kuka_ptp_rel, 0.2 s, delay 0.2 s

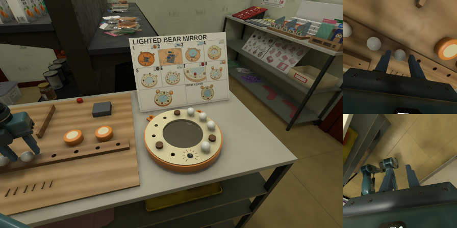R joints 125 80 -109 130 -76 98 54, 316 -315 157, 0 0 -100, -6 -100 0, 30. L joints 92 108 -96 113 -92 87 -129, 276 522 54, 0 -1 -100, 72 -70 0, 44. Torso joints 309. Base. Head 17 39. Camera 111 25 448, 74 23 -63, 30 -96 0

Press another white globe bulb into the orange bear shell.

L: PTP_REL {A1 0.02, A2 -0.03, A3 0.02, A4 -0.04, A5 0.03, A6 0.06, A7 -0.01}
